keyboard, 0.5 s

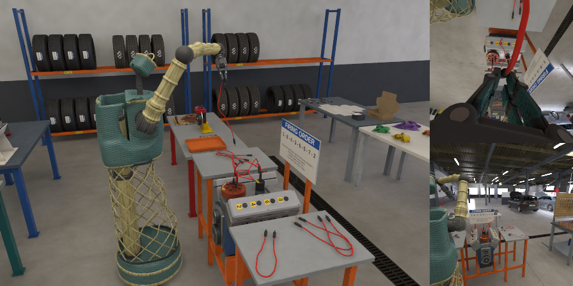R 65 407 2345, 17 86 -48, 98 -15 10, 15. Base. Camera 1128, 0 37 93, 100 1 0

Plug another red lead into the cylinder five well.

> x15
